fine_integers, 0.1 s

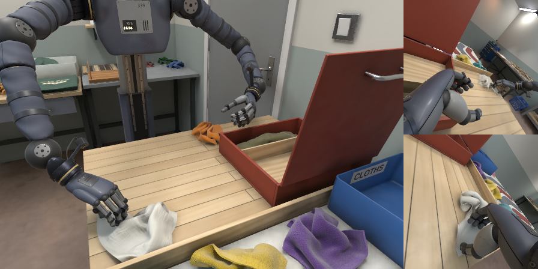R 637 -210 821, 11 14 -98, 59 79 18, 46, tips 15 15 124, 21 76 125, 4 76 125, -12 77 122, -28 79 109. L 461 233 966, 1 -95 -31, -100 -1 0, 51, tips 15 -14 124, 21 -80 125, 4 -80 125, -12 -81 122, -28 -83 109. Base. Camera 1165 -195 1304, -81 37 -46, 41 91 1
63652,-20976,82113,9682,29092,2585,4612,1490,1533,12430,2075,7642,12531,423,7648,12502,-1240,7731,12187,-2774,7934,10941,46142,23260,96580,14456,-14315,10517,5122,1533,-1369,12421,2103,-7965,12492,387,-8019,12499,-1245,-8096,12163,-2765,-8289,10948,0,0,0

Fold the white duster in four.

62632,-20817,81798,9216,29362,2559,4605,1590,1733,12430,2075,7442,12531,421,7643,12506,-1240,7131,12187,-2774,7334,10941,46183,23241,96570,14464,-14311,10504,5146,1540,-1346,12421,2100,-7983,12493,390,-8025,12495,-1242,-8114,12165,-2771,-8305,10945,-3,0,1
